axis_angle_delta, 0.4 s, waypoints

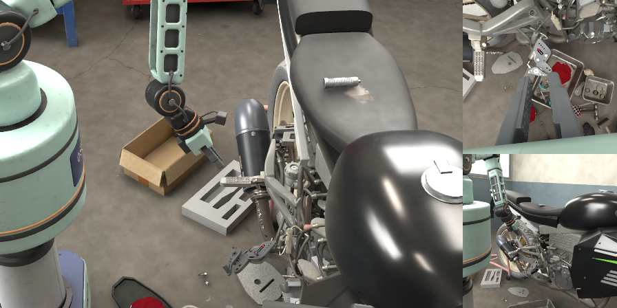R 488 56 616, 56 -15 -82, 3 -98 21, 18. Camera 298 -1186 1771, 12 74 -66, 99 -13 4

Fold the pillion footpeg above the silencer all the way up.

position: -0.2 6.0 -10.6; rotation: -0.32 -0.94 0.15 8.1; gripper: 1.1
